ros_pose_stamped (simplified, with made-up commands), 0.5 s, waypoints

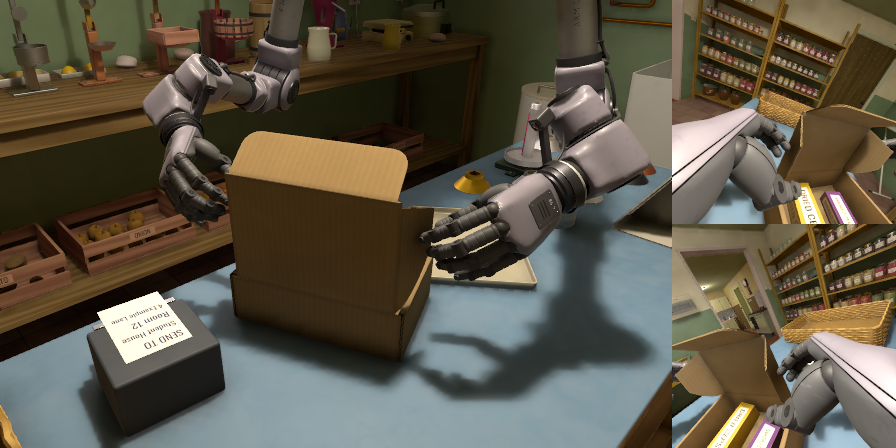R 468 -148 169, 5 85 -53, 100 -1 9, 44, tips 14 17 124, 23 75 127, 5 76 126, -13 75 122, -34 74 110. L 472 147 169, 4 -85 -53, -100 1 -10, 44, tips 14 -17 124, 23 -77 126, 5 -76 126, -13 -76 122, -34 -74 110. Base. Camera 1033 233 471, -82 -32 -46, -37 93 0
right_pose: {position: {x: 0.4682, y: -0.1479, z: 0.1688}, orientation: {x: -0.604, y: -0.631, z: -0.372, w: 0.313}}
right_gripper: {position: 0.0436}
right_thumb: {thumb_x: 0.0145, thumb_y: 0.0168, thumb_z: 0.1241}
right_index: {index_x: 0.0230, index_y: 0.0751, index_z: 0.1267}
right_middle: {middle_x: 0.0050, middle_y: 0.0756, middle_z: 0.1257}
right_ring: {ring_x: -0.0132, ring_y: 0.0745, ring_z: 0.1223}
right_little: {little_x: -0.0336, little_y: 0.0736, little_z: 0.1100}
left_pose: {position: {x: 0.4717, y: 0.1474, z: 0.1694}, orientation: {x: 0.598, y: -0.637, z: 0.370, w: 0.315}}
left_gripper: {position: 0.0443}
left_thumb: {thumb_x: 0.0142, thumb_y: -0.0169, thumb_z: 0.1241}
left_index: {index_x: 0.0232, index_y: -0.0766, index_z: 0.1258}
left_middle: {middle_x: 0.0050, middle_y: -0.0759, middle_z: 0.1259}
left_ring: {ring_x: -0.0134, ring_y: -0.0765, ring_z: 0.1216}
left_little: {little_x: -0.0336, little_y: -0.0736, little_z: 0.1100}
base: {forward: 0.0000, left: 0.0000, turn_left: 0.000}

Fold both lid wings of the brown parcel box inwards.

right_pose: {position: {x: 0.5051, y: -0.1725, z: 0.1677}, orientation: {x: -0.604, y: -0.631, z: -0.372, w: 0.313}}
right_gripper: {position: 0.0481}
right_thumb: {thumb_x: 0.0146, thumb_y: 0.0146, thumb_z: 0.1238}
right_index: {index_x: 0.0236, index_y: 0.0790, index_z: 0.1259}
right_middle: {middle_x: 0.0050, middle_y: 0.0785, middle_z: 0.1252}
right_ring: {ring_x: -0.0140, ring_y: 0.0786, ring_z: 0.1219}
right_little: {little_x: -0.0351, little_y: 0.0791, little_z: 0.1092}
left_pose: {position: {x: 0.5084, y: 0.1722, z: 0.1683}, orientation: {x: 0.599, y: -0.637, z: 0.370, w: 0.315}}
left_gripper: {position: 0.0492}
left_thumb: {thumb_x: 0.0143, thumb_y: -0.0147, thumb_z: 0.1237}
left_index: {index_x: 0.0236, index_y: -0.0783, index_z: 0.1258}
left_middle: {middle_x: 0.0050, middle_y: -0.0782, middle_z: 0.1257}
left_ring: {ring_x: -0.0135, ring_y: -0.0791, ring_z: 0.1212}
left_little: {little_x: -0.0351, little_y: -0.0791, little_z: 0.1094}
base: {forward: -0.0001, left: 0.0001, turn_left: 0.000}
